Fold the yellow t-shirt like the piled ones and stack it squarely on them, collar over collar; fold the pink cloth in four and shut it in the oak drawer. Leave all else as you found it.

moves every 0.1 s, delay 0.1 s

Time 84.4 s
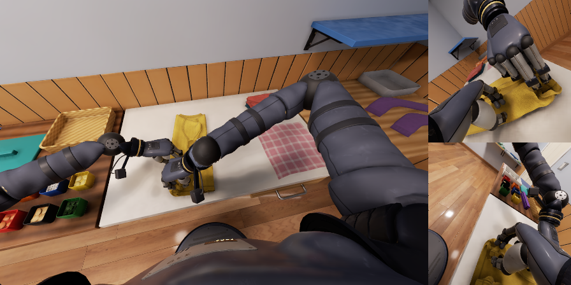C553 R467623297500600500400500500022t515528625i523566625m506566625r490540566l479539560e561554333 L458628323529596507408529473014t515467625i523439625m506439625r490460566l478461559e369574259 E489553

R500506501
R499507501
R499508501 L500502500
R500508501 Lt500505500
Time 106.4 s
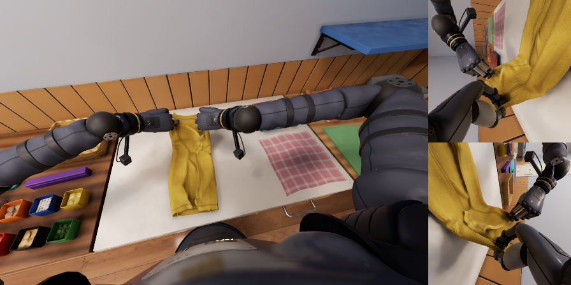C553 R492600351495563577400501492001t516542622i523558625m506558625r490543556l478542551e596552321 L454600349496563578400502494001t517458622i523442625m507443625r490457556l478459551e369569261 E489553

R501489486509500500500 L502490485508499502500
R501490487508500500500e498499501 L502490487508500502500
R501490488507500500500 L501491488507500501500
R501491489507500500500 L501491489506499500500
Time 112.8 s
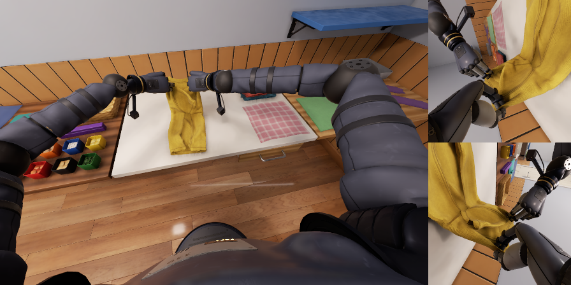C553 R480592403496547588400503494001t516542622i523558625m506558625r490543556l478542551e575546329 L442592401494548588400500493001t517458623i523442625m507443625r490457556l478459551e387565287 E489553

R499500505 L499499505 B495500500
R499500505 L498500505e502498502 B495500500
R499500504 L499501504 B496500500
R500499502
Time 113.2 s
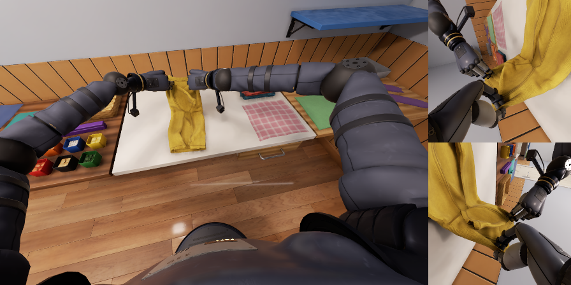C553 R479592405495547588400503493001t516542622i523558625m506558625r490543556l478542551e573546330 L442592403494548588400500493001t517458623i523442625m507443625r490457556l478459551e389565288 E489553

L500499501 B499500500
hold
hold
hold
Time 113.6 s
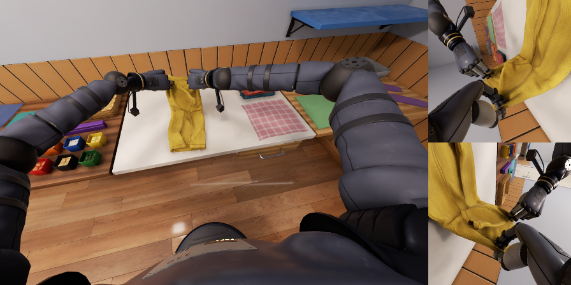C553 R479592406495547588400503493001t516542622i523558625m506558625r490543556l478542551e573546330 L442592403494548588400500493001t517458623i523442625m507443625r490457556l478459551e389565289 E489553

hold
hold
R500498497502500500500 L500499497502500500500
R500497493504500501500 L500497493504500500500
R500496491505499501500 L500496489505499501500
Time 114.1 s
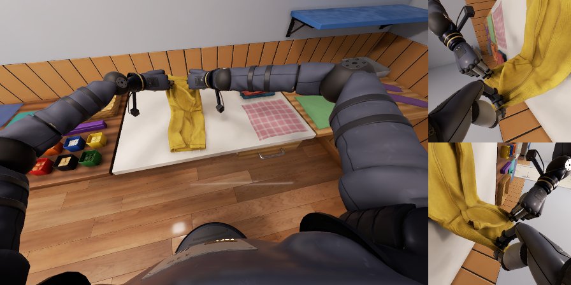C553 R479591404495545589400502493001t516542622i523558625m506558625r490543556l478542551e575548330 L442591402494545589400500493001t517458623i523442625m507443625r490457556l478459551e387565287 E489553

R500495490506499501500 L499496488506499501500
R501496489507499501500 L500496488507500501500
R501498487508499501500 L500499486508500501500
R501498486508500501500 L501499485509499500500
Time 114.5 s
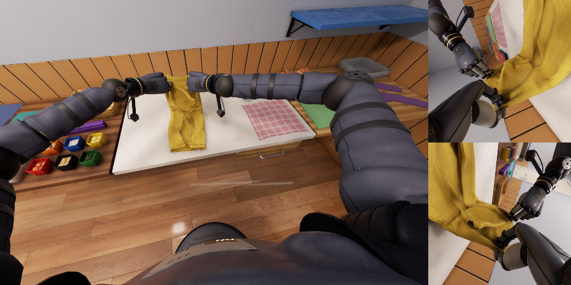C553 R479589400493536593400502492001t516542622i523558625m506558625r490543556l478542551e579554329 L442589397492536593400500492001t517458623i523442625m507443625r490457556l478459551e382563283 E489553

R501499485509500502500 L502499483509500500500
R501499484509499502500 L503500481509500501500
R502501484509499502500 L502501481509499501500
R502502482508499501500 L502503481507499501500
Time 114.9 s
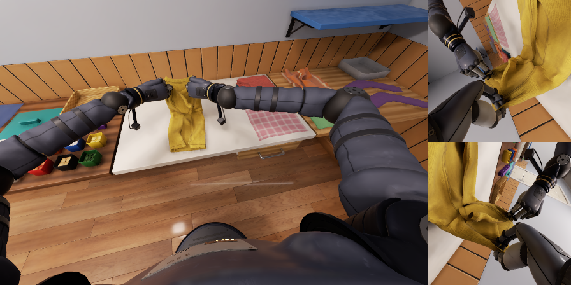C553 R480589393491524597400500491001t516542622i523558625m506558625r490543556l478542551e583563326 L443589389491523597400500491001t516458623i523442625m507443625r490457556l478459551e379574276 E489553

R503505480506499500500 L502505480505499501500
R503508479505499500500 L503508479505499500500
R504511479504499501500 L503511478505499500500
R504513479504499501500 L503513478505499501500
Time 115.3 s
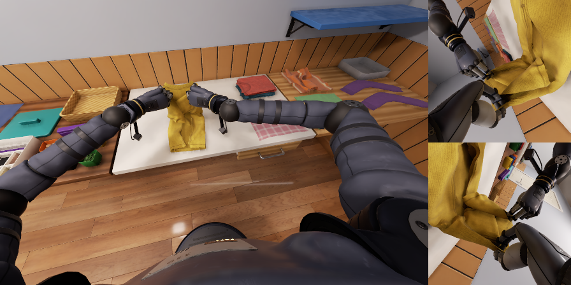C553 R481592385490516598401500490001t516542622i523558625m506558625r490543556l478542551e587571323 L444592381490516598401500490001t516458623i523442625m507443625r490457556l478459551e379587267 E489553

R504514479504500500500e507515492 L504514479504499501500
R503514479503500500500e505511494 L503514480
R503514481502499500500e505512493 L503513480501499500500
R503515482e505512493 L503514481
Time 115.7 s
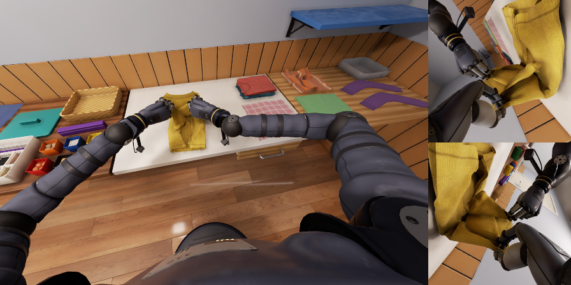C553 R482597376489512599401500489001t516542622i523558625m506558625r490543556l478542551e590576320 L445598372489512599401500489001t516458623i523442625m507443625r490457556l478459551e380596258 E489553

R503515483 L503515482
R503516483 L503516482
R503516484500499500500 L503516482500499500500
R502515484 L502515484
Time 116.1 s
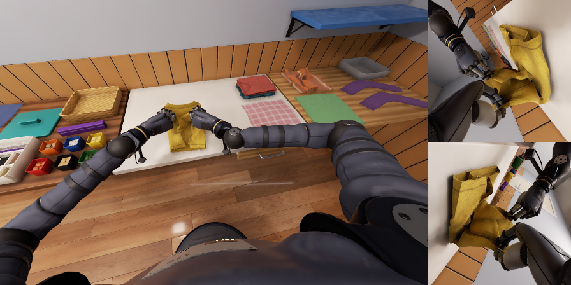C553 R484604369488512599401500488001t516542622i523558625m506558625r490543556l478542551e592581317 L446604364488512598401500488001t516458623i523442625m507443625r490457556l478459551e382603250 E489553

R502514485499499500500 L503514485
R503514486 L503514485
R503514486499500500500 L502513486499499500500
R502513487499500500500 L502513487
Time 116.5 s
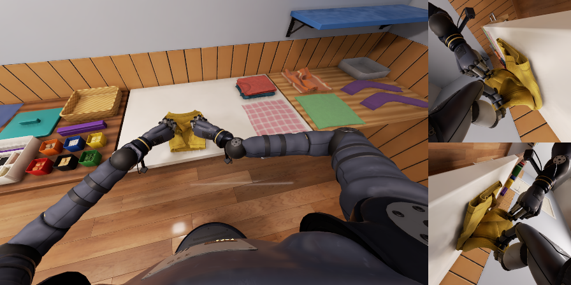C553 R485610362487513598401500487001t516542622i523558625m506558625r490543556l478542551e593586314 L447610358487513598401500487001t516458623i523442625m507443625r490457556l478459551e384607243 E489553

R502512489 L502512488499499500500
R502511490499499500500 L502511489
R501510490 L501510490499499500500
R501508491 L501509491
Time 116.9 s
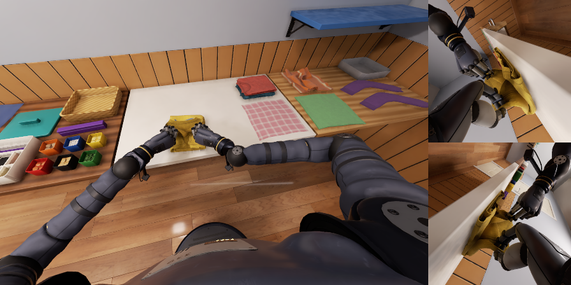C553 R485615358486514598401500486001t516542622i523558625m506558625r490543556l478542551e594589312 L448615353486514598401500486001t516458623i523442625m507443625r490457556l478459551e386611238 E489553

R501508493499500500500 L501508493499500500500
R501504496 L501505496
hold
hold
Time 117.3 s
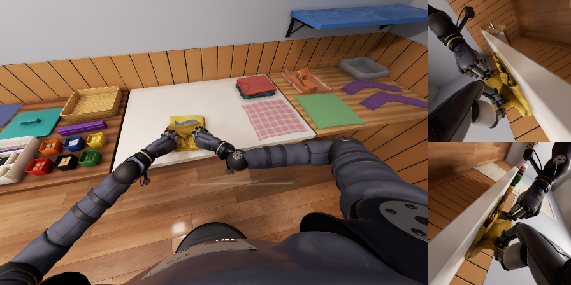C553 R486617356486515598401500486001t516542622i523558625m506558625r490543556l478542551e594590311 L449617351486515598401500486001t516459623i523442625m507443625r490457556l478459551e386611236 E489553

hold
R500500500
hold
R500501498 L500500498
R500502496 L500501496
R501503494501500500500e500500500 L500502494501500500500
R501503493 L500503493
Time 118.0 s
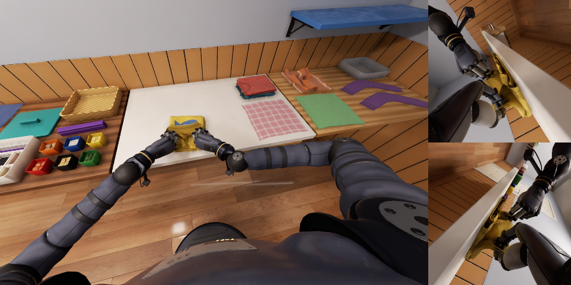C553 R486618355486515598401500486001t516542622i523558625m506558625r490543556l478542551e594590310 L449618349486515598401500486001t516459623i523442625m507443625r490457556l478459551e386612234 E489553

R501503493501500500500 L501504492501500500500
R501505492501500500500 L501504492501500500500
R501505492 L501505492501500500500
R501506492501500500500 L501505492502500500500
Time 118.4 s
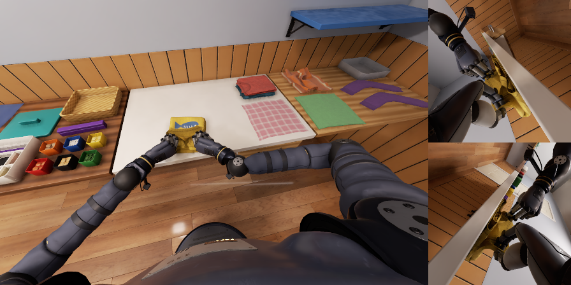C553 R486620351486513598401500486001t516542622i523558625m506558625r490543556l478542551e594592309 L449620346486513598401500486001t516459623i523442625m507443625r490457556l478459551e387613230 E489553

R501506492 L501506492
R501506492501500500500 L501506492
R501506493 L501506493
R501507494 L501506494
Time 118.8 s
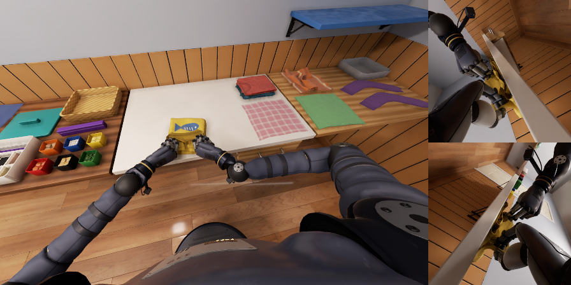C553 R486622348486512598401500486001t516542622i523558625m506558625r490543556l478542551e594594307 L449622343486512598401500486001t516459623i523442625m507443625r490457556l478459551e389614226 E489553

R501505496 L501505495
R501504496 L500504496
R501503497 L500503497
hold
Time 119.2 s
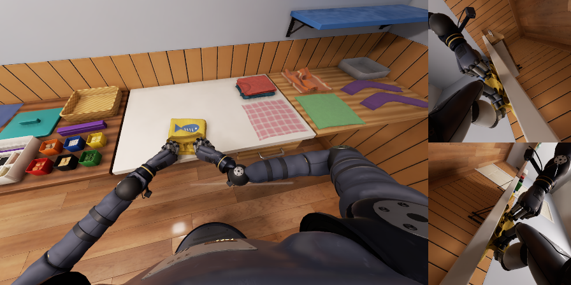C553 R487624346486512598401500486001t516542622i523558625m506558625r490543556l478542551e595596306 L450624341486512598401500486001t516459623i523442625m507443625r490457556l478459551e390615224 E489553

hold
hold
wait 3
R501500498501500500500 L501500497501499500500
R502500495502499500500 L501500494502499500500
